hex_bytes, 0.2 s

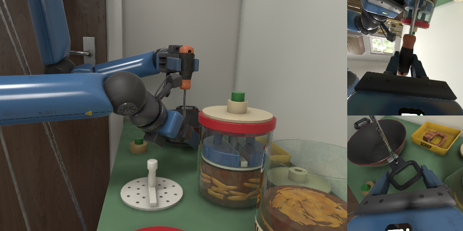R 25 194 586, 48 58 66, 81 0 -59, 83. L 31 20 623, 27 2 -96, 96 -1 27, 33. Base. Camera 252, 1 23 97, 100 -3 0

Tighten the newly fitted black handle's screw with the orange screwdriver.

8008008008008008003678007F88049DF7F5806FF2800800800
